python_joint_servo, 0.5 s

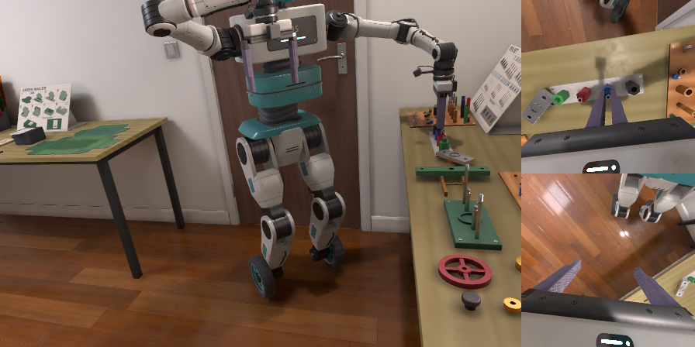R joints 120 50 -98 113 -66 97 -117, 388 -209 1076, 0 0 -100, 0 100 0, 128. L joints 45 74 -59 99 77 -80 71, 409 438 803, 0 0 -100, -74 67 0, 12. Torso joints 361. Base. Camera 1389 -687 1264, -86 34 -39, 42 90 -13
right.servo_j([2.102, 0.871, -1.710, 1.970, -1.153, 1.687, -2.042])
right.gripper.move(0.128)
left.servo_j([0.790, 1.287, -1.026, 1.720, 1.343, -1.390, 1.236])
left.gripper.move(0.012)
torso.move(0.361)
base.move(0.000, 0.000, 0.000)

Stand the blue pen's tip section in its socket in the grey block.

left.servo_j([0.781, 1.281, -1.030, 1.712, 1.336, -1.378, 1.234])
left.gripper.move(0.022)
